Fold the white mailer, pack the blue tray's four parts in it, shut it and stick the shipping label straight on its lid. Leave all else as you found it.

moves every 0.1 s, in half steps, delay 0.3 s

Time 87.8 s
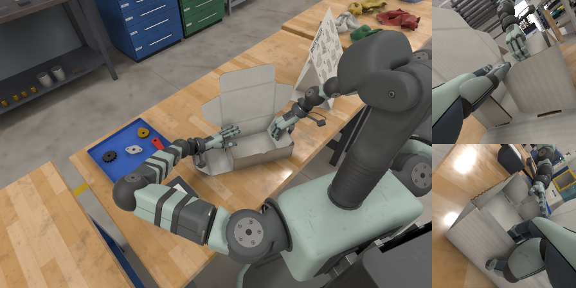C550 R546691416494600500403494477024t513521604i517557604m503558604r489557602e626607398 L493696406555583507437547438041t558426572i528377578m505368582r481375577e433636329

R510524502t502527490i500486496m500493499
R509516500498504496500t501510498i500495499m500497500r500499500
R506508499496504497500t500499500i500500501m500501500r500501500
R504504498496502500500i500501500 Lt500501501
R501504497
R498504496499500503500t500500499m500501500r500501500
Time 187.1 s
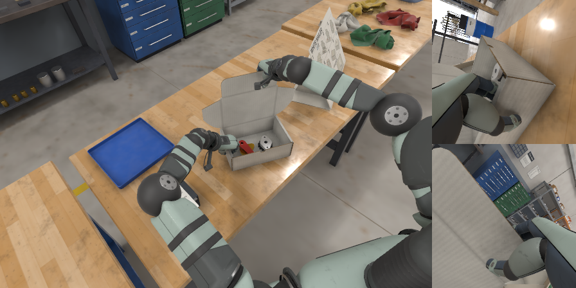C550 R525638433493596529476470592019t513522604i518555605m503554605r489556602e583599346 L494691399498594533404507474018t512477605i518447606m503445605r489447602e457617315

Rt500504500i500495500m500495500r500496500 Lt500495500i500507500m500505500r500499500
R504500498503500501500t500504500i500495500m500495500r500496500 Lt500500499i500502499m500505500r500499500
R506502495520500506500t500504500i500494500m500495500r500496500 L502504499t500500499i500501499m500505500
R506502490541500511500t500505500i500495500m500496500r500496500e562490512 L502508499t501491498i499507498m500502499r500502499
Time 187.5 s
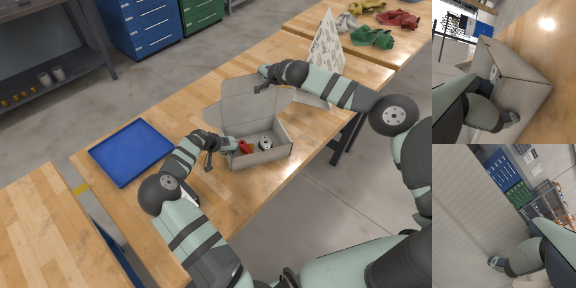C550 R525641433493596527476472593009t513527604i518549605m503548605r489551602e583601347 L494692399498594533404507474009t512473605i518453606m503451605r489452603e457618315

R506504486555500513500t500507498i500496498m500499499r500494500 L501506497t502477492i499513494m500504497r501503499
R506506486563500516500t502520491i499491495m500496497r500493500 Lt505466485i498519491m501507496r501505498
R505508487566498517500t504532482i499486491m501493495 Lt506464481i498522489m501508495
R505510487568498516500t504533481i499486492r501496498 Lm501509495
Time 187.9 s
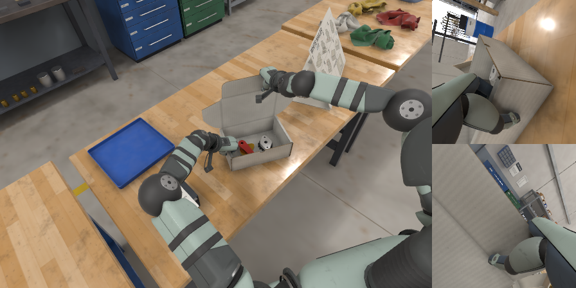C550 R525641432488588546478452585002t513529605i518544606m503543605r489547602e590599348 L494692399498594533404507474006t512474605i517456606m503454605r489452602e457618315

R504512489569500518500t504532482i499485492m501492496r501494497
R503512492569500518500 Lt505466482
R504512494565500515500r501495498 Li498523488
R502510495555500513500r502494497
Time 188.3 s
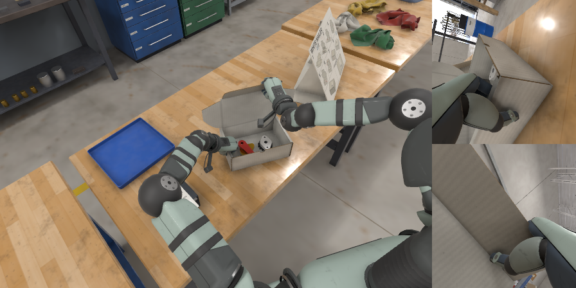C550 R526642430479554582486416552000t513532604i516542604m504542604r489543602e594600350 L494692399497594533404507474003t512471604i518455606m504454605r490453602e457619315

R500502500513500505500
R500492504470500492500
R501486506445500487500
R500486509435500485500t504530483m499491495
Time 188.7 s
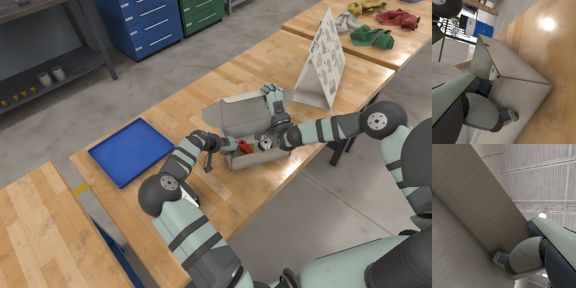C550 R526643429475515596496401514000t513533603i518542604m505543605r489543602e585610353 L494692399498594533404507474003t512471604i518456606m504454605r490453602e457618315

R498486510435502485500
R500488509442502486500
R499492503465500492500
R502496499488500499500i498485492m497490494
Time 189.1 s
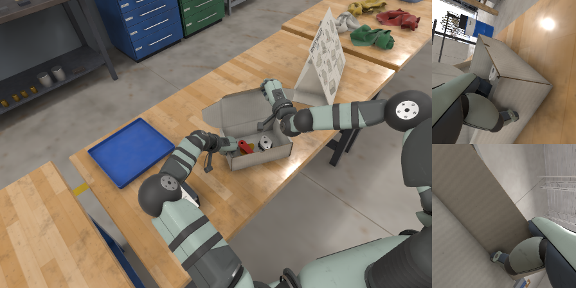C550 R526642431479556580485417554000t514532604i518542604m506542604r490543602e593602351 L494692399497594533404507474003t512471604i518456606m504454605r490453602e457618315

hold
R501498497
R501498497500500500500t502524489i498489495m497491495r501495498
R501496497496500500500t501509497i499496498m499497498r500498499
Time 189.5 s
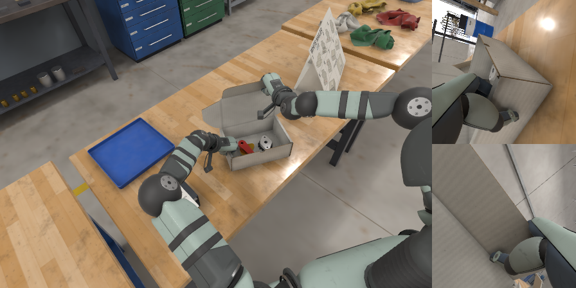C550 R526642431483573566481432571000t514532604i519542604m507542604r490543602e596599350 L494692399497594533404507474003t512471604i518456606m504454605r490453602e457618315

R502496499493500499500t500499500i499500500m501500500r500501500
R502496499i500501500m502501500 Lt507466482r500504498
R501494497r500501500
R503484492t500500499i500501500m501501500r500501500
R506474488t500498500i500505500m501505500r500505500
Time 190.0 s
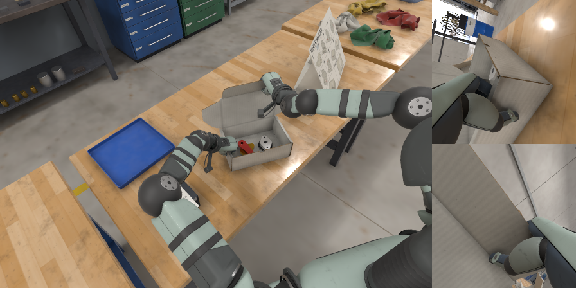C550 R526641431484575564481434573000t514530604i518543605m507543605r490544603e596598349 L494692399497594533404507474003t512471604i518456606m504454605r490453602e457618315

R506468486t500494500i500511500m500509500r500507499
R506466484t499491500i500512500m499509500r500511500
R506466484t499494501i500509501m497508501
R506474488r500506500
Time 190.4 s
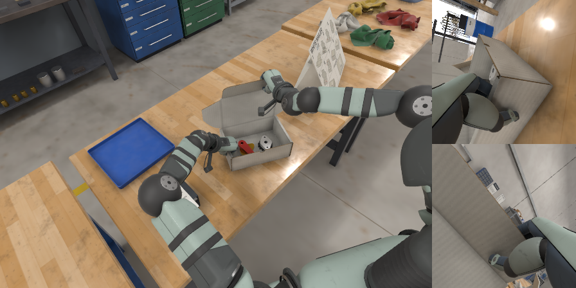C550 R526637430484575564481434573005t514528604i518546605m507546605r490547602e596597348 L494692399497594533404507474003t512471604i518456606m504454605r489453601e457618315

R504486494m498503500
Rt500501500m498501500
R502498499m499501500
Ri499500500
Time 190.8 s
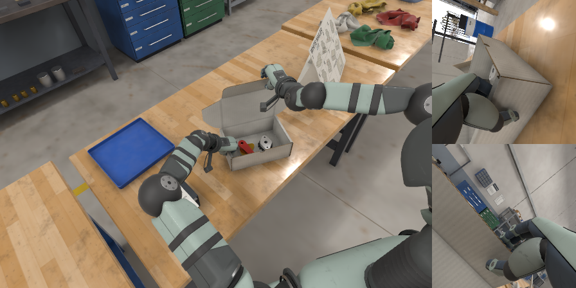C550 R527631427484575564481434573022t513521605i518556605m505556606r490556602e598593345 L494692399497594533404507474004t512471604i518456606m504454605r489453601e457618315

hold
hold
R504500498
hold
R504498500
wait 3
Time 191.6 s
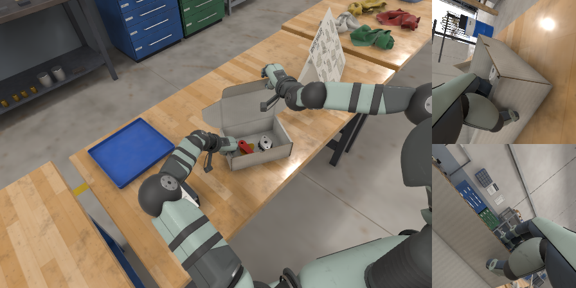C550 R527631427484575564481434573022t513522605i517557605m504557605r490557602e598593345 L494692399497594533404507474003t512471604i518456606m504454605r489453601e457618315

R503500492498500501500t500504500i500496500m500496500r500497500
R503500488496502500500t500506500i500494500m500495500r500495500
Ri500494500m500495500
Rt500505500i500494500m500494500r500495500
Rt500505500i500494500m500495500r500495500
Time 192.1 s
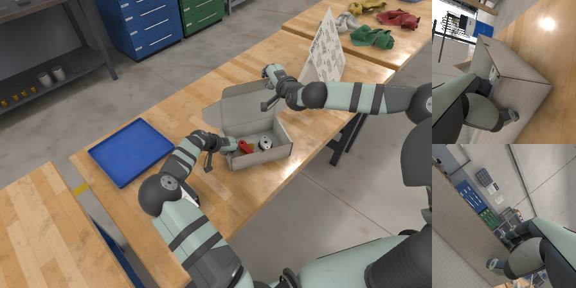C550 R527631426484576563481435573018t513524605i517555606m504555606r490556602e598593345 L494692399497594533404507474004t512471604i518456606m504454605r489453601e457618315

Rt500505500i500494500m500494500r500495500
Rt500505500i500493500m500494500r500495500
R503500496t500505500m500494500r500495500
R505504491504500500500t500506498i500495498m500498499r500494500e505506506
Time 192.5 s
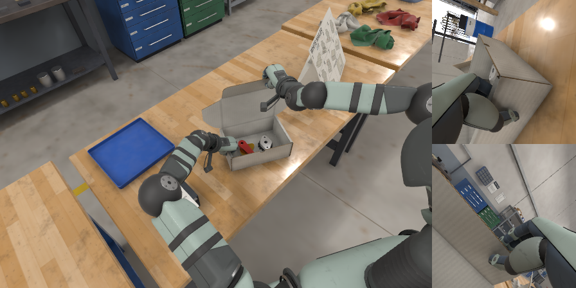C550 R527631426484576563481436574005t513530605i517548606m504548606r490549602e598592345 L494692399497594533404507474004t512471604i518456606m504454605r489453601e457618315

R505508487510500502500t502519492i499489495m500496497r500493500
R506514484515500504500t504531483i499483491m500493495r501495498
R507518479523500507500t505533480i499481490m501491495r501493497
R507522479528500507500t505533481i499480490m501490495r502492496
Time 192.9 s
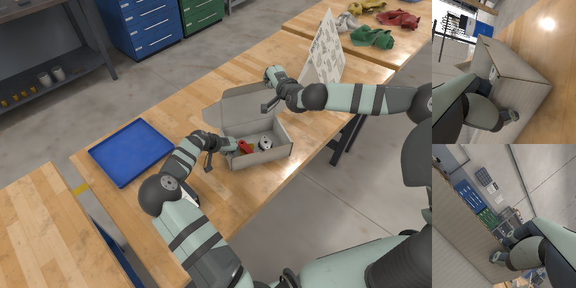C550 R527632425484575564481434572000t513532605i518544606m503544606r489545603e598593345 L494692399497594533404507474004t512471604i518456606m504454605r489453601e457618315

R507528479529500508500r501492496
R507534481529500508500t504531481
R506538484526500508500
R504540489523500507500
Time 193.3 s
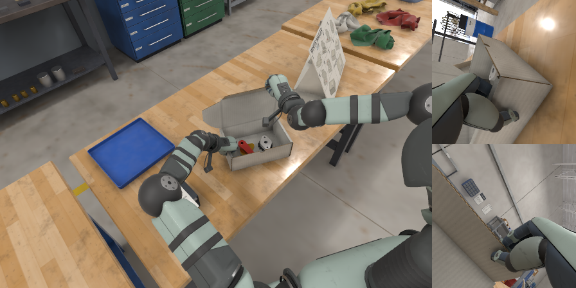C550 R528634421481561577485421559000t513535604i517544605m504544605r489544603e599594346 L494692399497594533404507474004t512471604i518456606m504454605r489453601e457618315

R503542492522500505500
R503544496520500504500 Lm500508496
R500542500515500504500
R500532500
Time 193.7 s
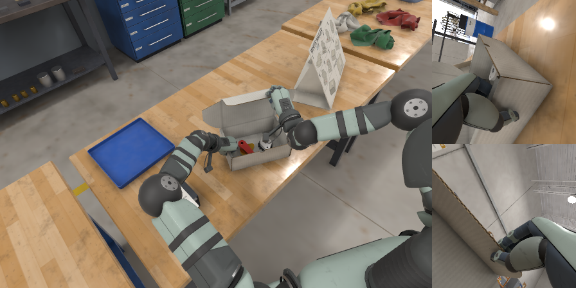C550 R529640418478543588489410542000t513534604i517543605m503544605r488543602e595601351 L494692399497594533404507474004t512471604i518456606m504454605r489453601e457619315

R500522500498500501500
hold
hold
R501524497t502519492i499488495m501494497r501496499
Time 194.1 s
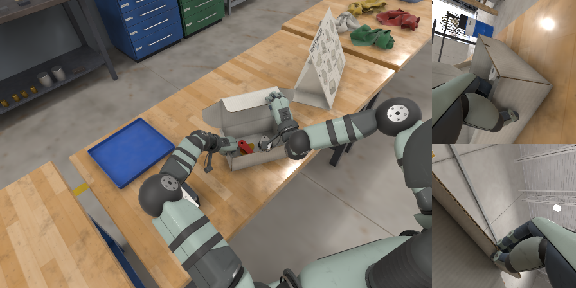C550 R529645417477532592491405531000t513533604i517544606m503545605r488543602e593610356 L494692399497594533404507474004t512471604i518456606m503454605r489453601e457619316

R502534495t500502500i500499500m500499500r500499500
R501540497488500499500t500499500i500500499m500500499r500500499
R501538502486500498500i500499499m500499499r500500499
R499530503486500498500t500503499i500498499m500498499
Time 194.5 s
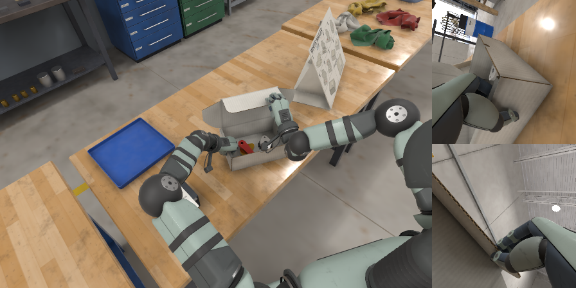C550 R530646417477531592492405530001t513533604i517546606m503547606r488544603e593612356 L494692399497594533404507474004t512471604i518456606m503454605r489453601e457619316

R500526504483500497500t500504498i500498499m500497499r501500499
R500524504483500497500t500502498i500500499m500498498r500504499
R501524502488500497500t500499498i500505498m501500497r501510499
R505514491490500498500t500495498i500510497m501504497r501511500
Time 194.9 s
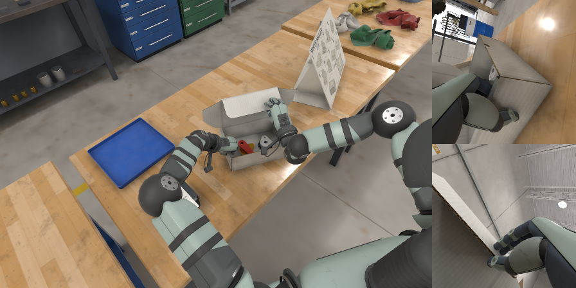C550 R529653417477538590490408537013t513526606i517550607m503553607r488546603e593614357 L494692399497594533404507474004t512471604i518456606m503454605r489453601e457619315

R507502477490500498500t500490500i500513497m501510498r501512500
R508492465490500498500t500489501i500512499m500512499r501510500
R508486456490500498500t500493501i500506501m500509499e556562528
R510482455490500498500m500505499e560592533
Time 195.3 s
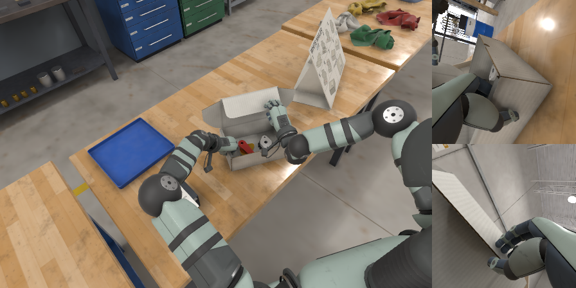C550 R529656416478546586488411544020t513524604i517556604m503557605r489556602e593613357 L494692399498594533404507474004t512471604i518456606m503454605r489453601e457618315

R511480459490500498500i500498501e549608523
R508480461489500496500i500497501m500497501e537618511
R509486473i500496501e521584503
R508492489m500496502e504528500
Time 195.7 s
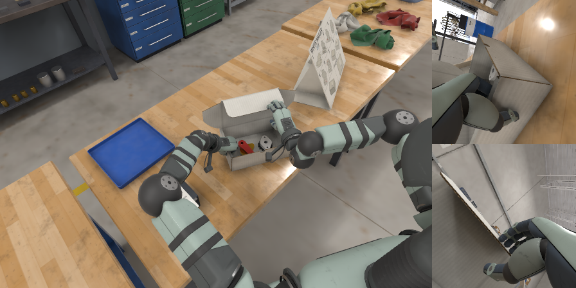C550 R531652408479552583487415551039t512515605i517566605m504568604r490564602e604627363 L494692399497594533404507474004t512471604i518456606m503454605r489453601e457618315

Ri500500499m500498501
hold
Ri500501500
hold
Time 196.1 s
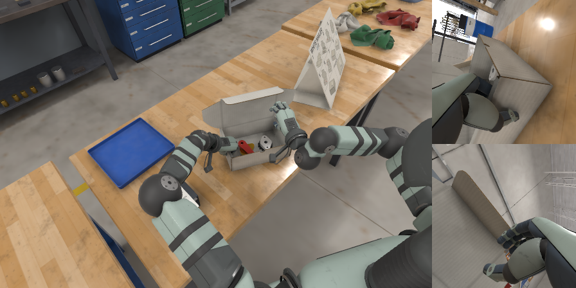C550 R533650404480556581486417554036t512515605i517563606m504564605r490564602e609645364 L494692399497594533404507474004t512471604i518456606m503454605r489453601e457619315

hold
R502498495
hold
R502500495
hold
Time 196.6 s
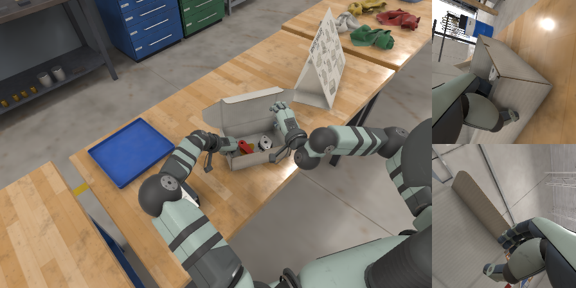C550 R533650404480555581486417554036t512515605i517564606m504564605r490564602e609645364 L494692399497594533404507474004t512471604i518456606m503454605r489453601e457619315

hold
R514498502496500502500e520478499 L501502497t504478491i499514494m501505498r501503499
R529498508494500505500e541456498 L501500497t501496499i500502499m500501500r500501500
R540496514492498506500e549428492 L501498497t500501500i499500500m500499500r500499500
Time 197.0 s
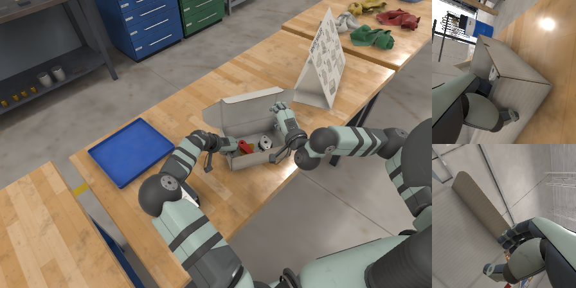C550 R533650404480555581486417554036t512515605i517563606m504564605r490564602e609646364 L494692399497594533404507474004t512471604i518456606m503454605r489453601e457619315

R544494517490496507500e555396485 L501498497i498499500
R548492521486496509500e562378468 L499494498500502500500t500500499m500499500r500499500
R552494524483496510500 L499486498i499499500m500499500r500498500
R549494528480494514500 L499462498t500503499i499496499m500496499r500495500
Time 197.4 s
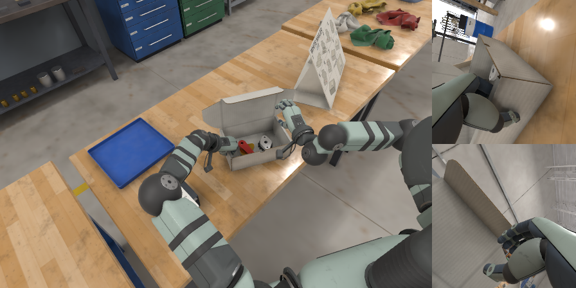C550 R539650407477559578488419558036t512515605i517563606m504564605r490564602e617637363 L494692399497594533404507474007t512473605i518454607m503453605r489452602e457618315

R540492527477492518500 L499436498499498498500t500506500i500488499m500492499r500492500
R531492527476492518500 L495422498496490491500t500508500i500486497m500489499r500490500
R525494528477492516500 L488424499491480482500t500509501i500487499m500488501r500490500
R520494528477492516500 L479442499484468472500t500508501i500492500m500491501r500490500
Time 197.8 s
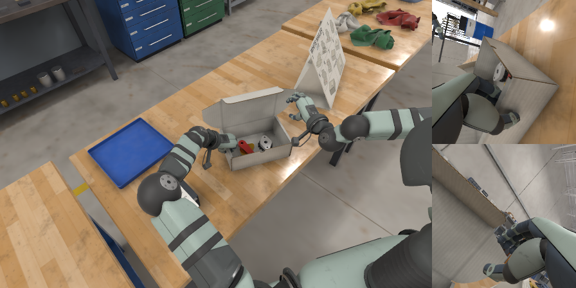C550 R549649413468566568493427568036t512515605i517563606m504564605r490564602e632617355 L494687399498594533404507474011t512474604i517451606m503450605r489449602e457616314

R519496526477492516500 L473458500480458463500t500505500r500494500e469524482
R517496525477492518500 L472466498478456459500r500498500
R515496526477494518500 L471466496477456458500
R515494526477494516500 L472466498478456459500
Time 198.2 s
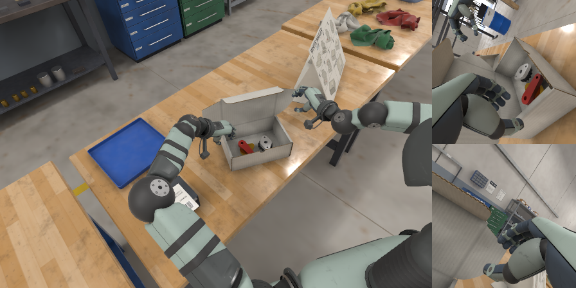C550 R554648419455572553497440580036t512515605i517563606m504564605r490564602e642617351 L491672399508597525413519455035t512484605i518437605m503437605r489436602e455612310

R514494524477492516500 L472468498478456459500
R514496524477492518500 L472468498478454459500
R514496524477492518500 L472468498478456459500
R512496525477492516500 L473468500478456459500
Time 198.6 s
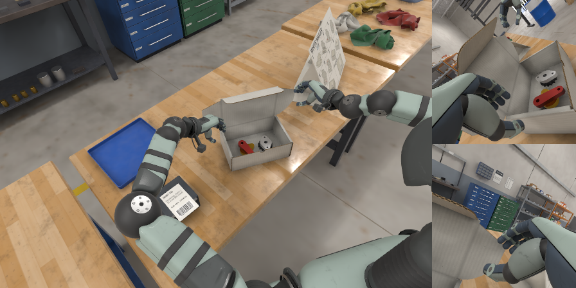C550 R557647425443574536498455589036t512515605i517563606m504564605r490564602e645618349 L485664399532594515442532425037t512485604i518436605m503436605r489436602e447618304

R512496525477494516500 L472470502478456459500
R512496525477494516500 L470468508478454459500
R512496525479492517500 L469468515478454459500
R512496525477492518500 L466468530479456461500
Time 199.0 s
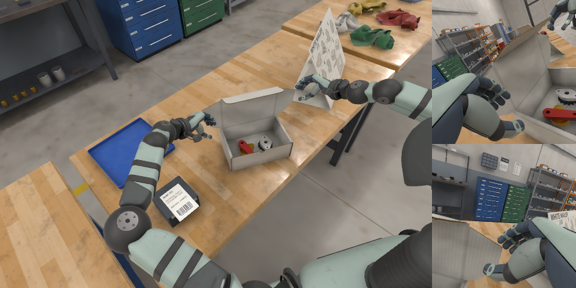C550 R559647430432571519497472596036t512515605i517563606m504564605r490564602e646620350 L480657399555582515482529406037t512485604i518436605m503436605r489436602e442621298

R512496525477492516500 L463472547480458463500
R511498523478494515500 L468476558483466468500
R510498520482494513500 L472482558487476477500
R507498510488496508500 L485488534494486487500
